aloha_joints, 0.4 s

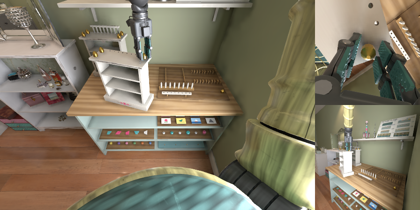R joints 154 26 25 102 -36 -67 22, 709 -226 332, 0 -1 -100, 15 -99 1, 33. Torso joints 516. Base. Camera 123 -33 614, 63 -29 -73, -42 -91 0
[2.690, 0.447, 0.434, 1.782, -0.636, -1.167, 0.385, 0.30, 0.516, 0.000, 0.000, 0.000]

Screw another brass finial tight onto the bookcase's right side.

[2.601, 0.580, 0.614, 1.780, -0.800, -1.277, -0.374, 0.30, 0.516, 0.000, 0.000, 0.000]
